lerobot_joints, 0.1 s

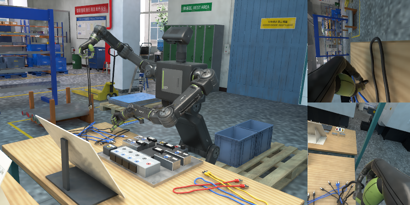R joints 7 109 25 98 106 -77 45, 422 -422 464, 12 32 -94, 93 -38 -1, 0, tips 18 36 106, 19 52 108, 6 45 63, -10 43 56, -22 41 51. L joints 52 -10 -94 84 30 -38 -30, 321 -300 28, 58 -35 -73, 51 86 0, 0, tips 15 -36 125, 16 -53 126, 6 -45 63, -10 -43 56, -22 -42 51. Torso joints 453. Base. Camera 1358 1113 612, -69 -69 -23, -71 70 3
{"right_j1.pos": 6.7, "right_j2.pos": 109.0, "right_j3.pos": 25.3, "right_j4.pos": 98.2, "right_j5.pos": 105.7, "right_j6.pos": -77.3, "right_j7.pos": 45.3, "right_grip.pos": 0, "right_thumb_x.pos": 17.7, "right_thumb_y.pos": 36.2, "right_thumb_z.pos": 106.1, "right_index_x.pos": 19.0, "right_index_y.pos": 52.5, "right_index_z.pos": 108.4, "right_middle_x.pos": 6.5, "right_middle_y.pos": 44.7, "right_middle_z.pos": 62.7, "right_ring_x.pos": -10.0, "right_ring_y.pos": 43.3, "right_ring_z.pos": 55.9, "right_little_x.pos": -21.7, "right_little_y.pos": 41.5, "right_little_z.pos": 51.1, "left_j1.pos": 52.0, "left_j2.pos": -9.6, "left_j3.pos": -94.1, "left_j4.pos": 84.3, "left_j5.pos": 30.4, "left_j6.pos": -38.3, "left_j7.pos": -29.5, "left_grip.pos": 0, "left_thumb_x.pos": 14.7, "left_thumb_y.pos": -36.2, "left_thumb_z.pos": 125.4, "left_index_x.pos": 16.4, "left_index_y.pos": -53.0, "left_index_z.pos": 126.0, "left_middle_x.pos": 6.3, "left_middle_y.pos": -44.6, "left_middle_z.pos": 63.1, "left_ring_x.pos": -10.0, "left_ring_y.pos": -43.2, "left_ring_z.pos": 55.9, "left_little_x.pos": -21.9, "left_little_y.pos": -41.9, "left_little_z.pos": 50.8, "t1.pos": 452.7, "forward.pos": 0.0, "left.pos": 0.0, "turn_left.pos": 0.0}

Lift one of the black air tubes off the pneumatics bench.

{"right_j1.pos": 6.5, "right_j2.pos": 109.0, "right_j3.pos": 25.3, "right_j4.pos": 98.0, "right_j5.pos": 105.8, "right_j6.pos": -77.2, "right_j7.pos": 45.1, "right_grip.pos": 0, "right_thumb_x.pos": 18.1, "right_thumb_y.pos": 42.6, "right_thumb_z.pos": 102.9, "right_index_x.pos": 20.5, "right_index_y.pos": 45.7, "right_index_z.pos": 104.0, "right_middle_x.pos": 6.5, "right_middle_y.pos": 44.4, "right_middle_z.pos": 63.3, "right_ring_x.pos": -10.0, "right_ring_y.pos": 42.9, "right_ring_z.pos": 55.7, "right_little_x.pos": -21.4, "right_little_y.pos": 41.4, "right_little_z.pos": 51.2, "left_j1.pos": 51.8, "left_j2.pos": -9.8, "left_j3.pos": -94.5, "left_j4.pos": 83.1, "left_j5.pos": 30.8, "left_j6.pos": -37.7, "left_j7.pos": -29.8, "left_grip.pos": 3, "left_thumb_x.pos": 15.2, "left_thumb_y.pos": -30.6, "left_thumb_z.pos": 123.9, "left_index_x.pos": 15.4, "left_index_y.pos": -63.4, "left_index_z.pos": 126.0, "left_middle_x.pos": 6.3, "left_middle_y.pos": -43.6, "left_middle_z.pos": 70.2, "left_ring_x.pos": -9.9, "left_ring_y.pos": -41.1, "left_ring_z.pos": 61.5, "left_little_x.pos": -20.9, "left_little_y.pos": -40.3, "left_little_z.pos": 55.9, "t1.pos": 452.5, "forward.pos": 0.1, "left.pos": -0.1, "turn_left.pos": 0.0}
